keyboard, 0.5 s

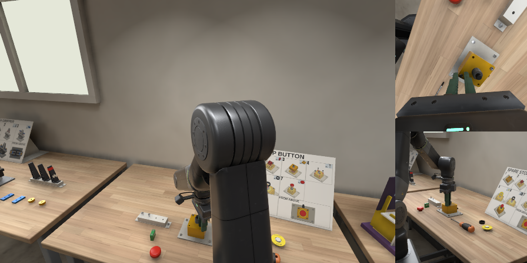R 19 570 529, 0 100 0, -37 0 93, 14. Base. Camera 639, 0 34 94, 100 0 0

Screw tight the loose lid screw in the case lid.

> q65
